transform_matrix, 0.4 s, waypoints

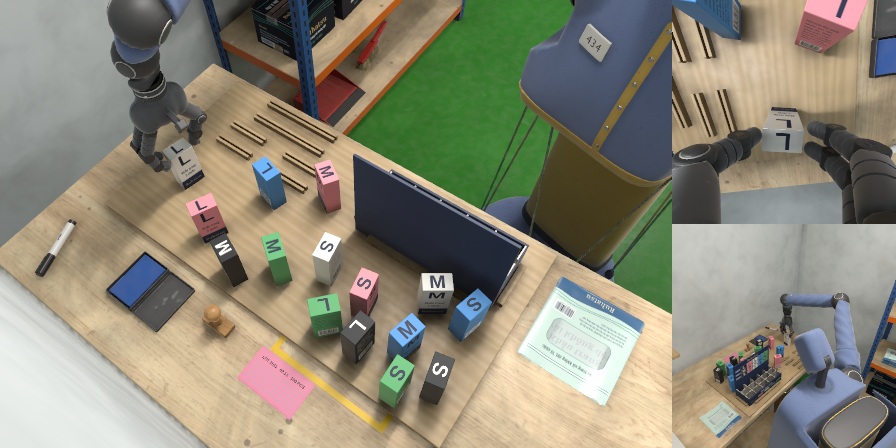R 878 -469 1028, 0 -7 -100, 100 8 0, 57, tips 0 -41 177, 15 39 178, -15 39 179. Base. Camera 1016 327 1916, -28 -43 -86, -80 60 -5
matrix: -0.075 0.997 0.003 0.878 0.995 0.075 -0.070 -0.469 -0.070 -0.002 -0.998 1.028; gripper: 0.057; thumb: 0.000 -0.041 0.177; index: 0.015 0.039 0.178; middle: -0.015 0.039 0.179
base: 0.000 0.000 0.000

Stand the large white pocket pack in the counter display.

matrix: -0.075 0.997 0.013 0.877 0.994 0.075 -0.076 -0.469 -0.076 0.007 -0.997 1.026; gripper: 0.036; thumb: 0.000 -0.038 0.176; index: 0.015 0.031 0.178; middle: -0.015 0.035 0.179
base: 0.000 0.000 -0.001
